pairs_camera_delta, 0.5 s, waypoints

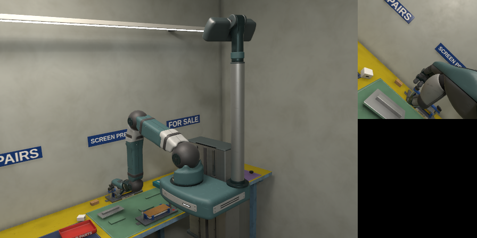R -376 431 1671, -35 76 55, -59 -64 49, 34, tips 15 22 124, 21 71 125, 4 71 125. Base. Camera 871, -4 -98 -19

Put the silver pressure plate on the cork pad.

position x=-32 y=+33 z=+39 rotation rx=-16.5 ry=+3.6 rz=-15.7 thumb thumb_x=+0 thumb_y=+0 thumb_z=+0 index index_x=+0 index_y=+0 index_z=+0 middle middle_x=+0 middle_y=-1 middle_z=+0 | base forward=+0 left=+0 turn_left=+0.0
